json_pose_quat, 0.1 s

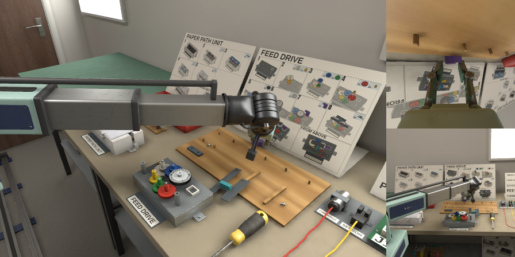R 835 -392 33, 52 38 -76, -46 88 13, 34. Base. Camera 203 -847 512, 54 68 -50, 77 -63 -4
{"arm": {"position": [0.835, -0.392, 0.033], "rotation": [0.315, -0.200, 0.917, 0.141], "gripper": 0.034}, "base": [0.000, 0.000, 0.000]}

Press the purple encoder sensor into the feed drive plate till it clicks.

{"arm": {"gripper": 0.007}}
